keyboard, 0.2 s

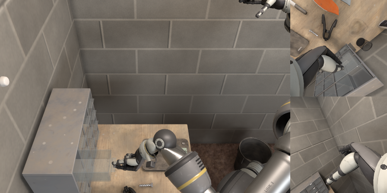R 368 426 886, -90 32 -31, -40 -27 87, 81, tips 13 -10 103, 18 89 104, 3 90 105, -11 90 102, -24 88 86. L -99 800 479, -99 14 0, -14 -99 0, 0, tips 12 -33 105, 13 -47 106, 5 -37 56, -8 -33 51, -18 -33 46. Camera 1064, 0 70 71, 100 0 0

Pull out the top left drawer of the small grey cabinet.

L> z6 thumb 0 9 0 index 0 -6 0 middle 0 1 3 ring 0 0 2 little 0 0 1
